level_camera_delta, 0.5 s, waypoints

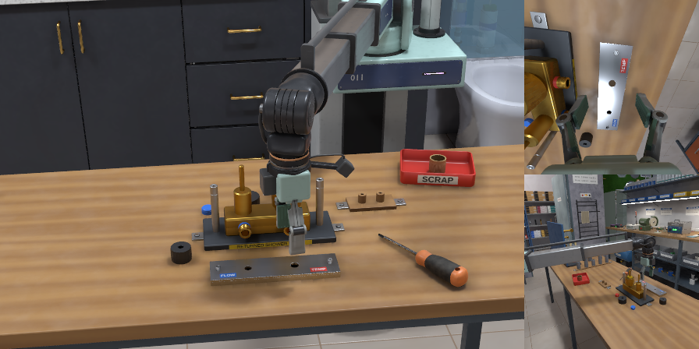R 31 727 1177, 0 100 0, 22 0 -98, 76. Base. Camera 798, -1 46 89, 100 2 0

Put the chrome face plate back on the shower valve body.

R500557499500516500500 B500500500
